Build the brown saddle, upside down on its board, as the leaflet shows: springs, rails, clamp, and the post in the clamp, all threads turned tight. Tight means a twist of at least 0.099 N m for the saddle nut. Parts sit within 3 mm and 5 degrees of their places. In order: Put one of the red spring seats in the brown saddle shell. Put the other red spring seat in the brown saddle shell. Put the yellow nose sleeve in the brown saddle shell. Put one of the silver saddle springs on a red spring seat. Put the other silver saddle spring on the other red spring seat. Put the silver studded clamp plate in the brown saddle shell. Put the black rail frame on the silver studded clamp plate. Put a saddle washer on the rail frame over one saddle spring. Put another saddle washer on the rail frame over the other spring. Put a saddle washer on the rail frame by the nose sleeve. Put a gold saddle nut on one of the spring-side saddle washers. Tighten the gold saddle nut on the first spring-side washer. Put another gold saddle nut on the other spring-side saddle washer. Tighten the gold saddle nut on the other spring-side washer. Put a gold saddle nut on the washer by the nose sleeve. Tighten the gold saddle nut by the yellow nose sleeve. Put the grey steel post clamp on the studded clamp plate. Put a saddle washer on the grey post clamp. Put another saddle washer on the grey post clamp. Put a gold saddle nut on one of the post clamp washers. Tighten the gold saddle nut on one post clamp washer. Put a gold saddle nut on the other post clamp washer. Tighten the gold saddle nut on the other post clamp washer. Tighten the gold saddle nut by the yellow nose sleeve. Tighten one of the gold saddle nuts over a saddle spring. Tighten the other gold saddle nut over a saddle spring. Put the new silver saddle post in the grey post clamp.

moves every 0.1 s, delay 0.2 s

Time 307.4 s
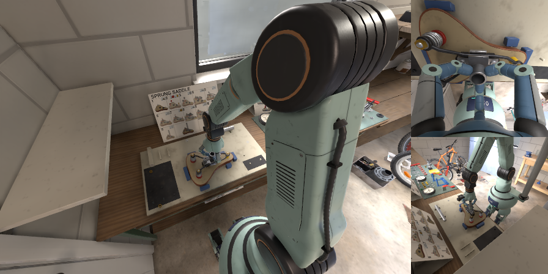C550 R507647342500600500599500489023t500478631i515509632m483510632e529516293 E478551

hold
hold
hold
hold
hold
R500496500
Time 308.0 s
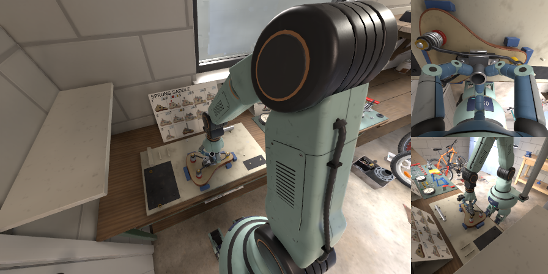C550 R507647342500600500599500489024t500478631i515509632m483510632e529516293 E478551

R500494500501500500500
R499495499
hold
hold
hold
R501501500
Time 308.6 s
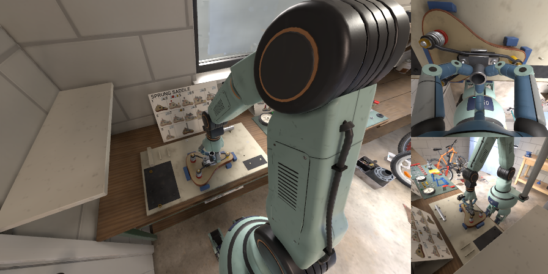C550 R507645342500600501599500489023t500478631i515509632m483510632e529515292 E478551

R502503500m512495493
R502504500
R501505500
R501505500
R500499500
R501499500
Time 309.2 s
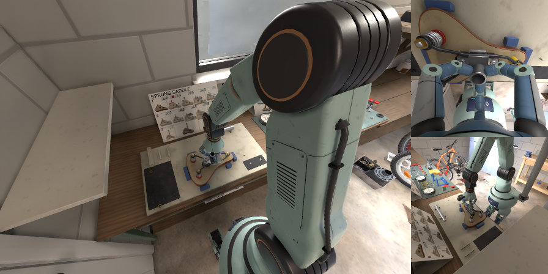C550 R507647342500600501599500489023t500478631i515509632m483510632e529516293 E478551

R501500500
hold
hold
hold
R501497499
R502495499499501501500
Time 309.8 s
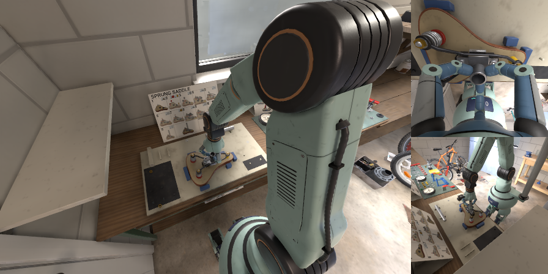C550 R508647342500600501599500489023t500478631i515509632m484510632e529516293 E478551

hold
R500498500
hold
hold
hold
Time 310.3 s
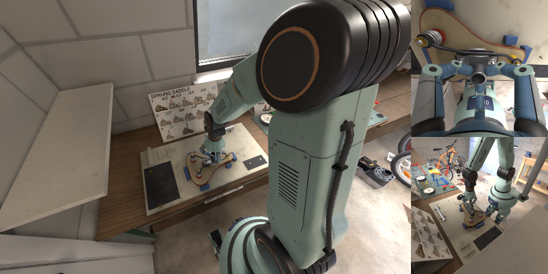C550 R508646341499600500599501488023t500478631i515509632m484510632e530515292 E478551

R499501500
R498503501500501500500
R497504501
R497504501500501500500
R497505501
R499505501
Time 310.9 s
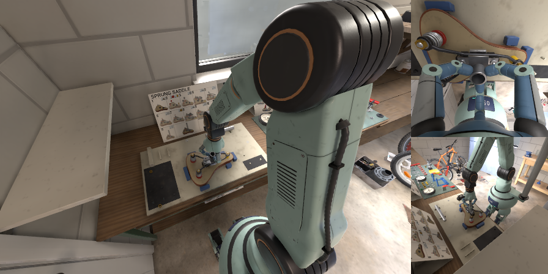C550 R507647342499600500599500487023t500478631i515509632m484510632e529516293 E478551

R499505501
R499505501
R500505501
R500505501
R499505501
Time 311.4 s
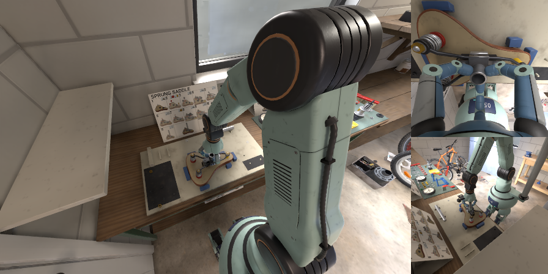C550 R506650342500600500599500486024t500479631i515510632m484511632e527518295 E478551

R499504500
R500499500
hold
Rm511493493
hold
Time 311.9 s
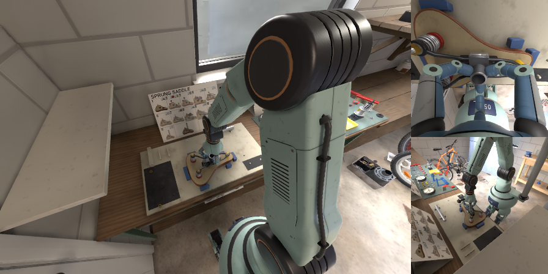C550 R507651342499600500599500486023t500479631i516510632m484511632e527518296 E478551

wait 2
R499500501t500505498i493496496m509494495
Rt500502499i497499499m503498498
Rt500499500i501500500m499500500
Rt500497500i503502500m497502500
Rt500495500i504502500m497502500
hold
Rt500499500i502501500m498501500
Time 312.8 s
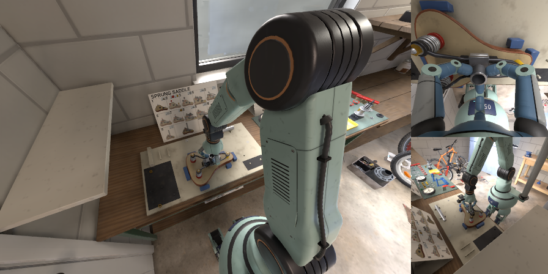C550 R506651342499600500599501486028t500477632i517511632m481512633e527518296 E478551

Ri503501500
Rt500500501
Rm499500500
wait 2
R500492500
R499483501500499500500
R496478504500494500500
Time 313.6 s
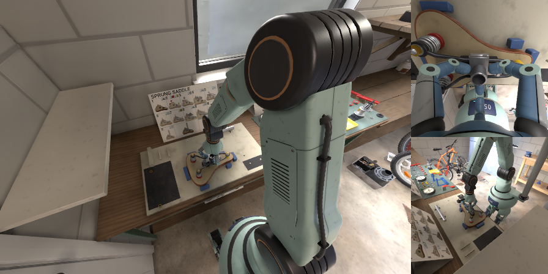C550 R506651342499600500599500486035t500474633i522513633m478513633e527518296 E478551

R493480509500488500500t500506500i496497500m504497500
R488492515500480499500
R483505520500474500500i496497500m504497500
R477513525500466500500t500499500i499500500m501499500
R475517529500461500500t500501499i496498498m504498498
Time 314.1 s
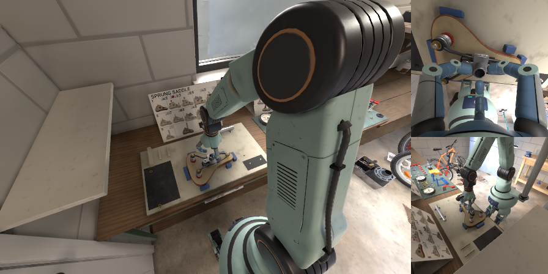C550 R503643346500600500600500504029t500478633i520511633m481512633e528516293 E478551

R474519531500459500500t500502500i498499500m502499500
R472519532501456501500t500502499i496498498m504498498
R472518531501457501500t500499501i501500501m499500501
R473519531501456501500t500500501i501501501m499500501
R473520532501456501500i501501501
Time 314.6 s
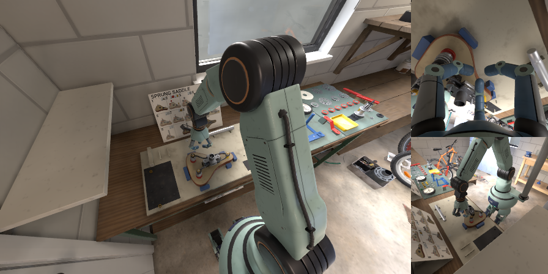C550 R490651361501600500572500569021t500481632i516509632m484509632e519528307 E478551

R473519532500457501500t500501500
R474517529500460501500
R477515525501465501500
R482513521501471501500
R486511516501477500500
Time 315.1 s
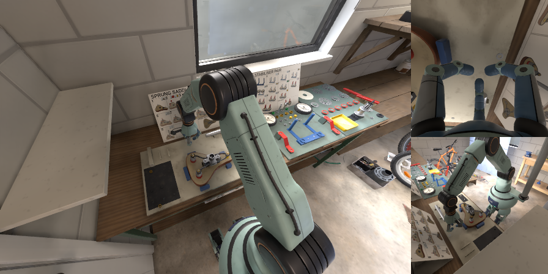C550 R475661378500600499500501600022t500481633i516510632m484509633e509545320 E478551

R492512510501486500500
R496513505501494501500
R498508502501498501500
hold
R500500499500500500500
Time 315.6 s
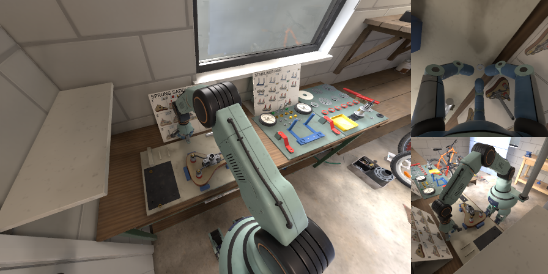C550 R469668386500600500464500593022t500481633i516510632m484509633e505556325 E478551

hold
hold
R500502500
R500504500
R500506500
R499506500
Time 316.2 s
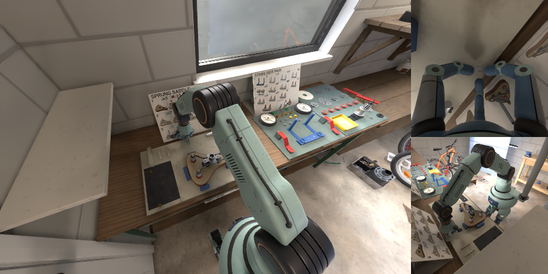C550 R469669386500600500464500593022t500481633i516510632m483509633e505557325 E478551

R499506500
R500506500
R500506500
R500500500
hold
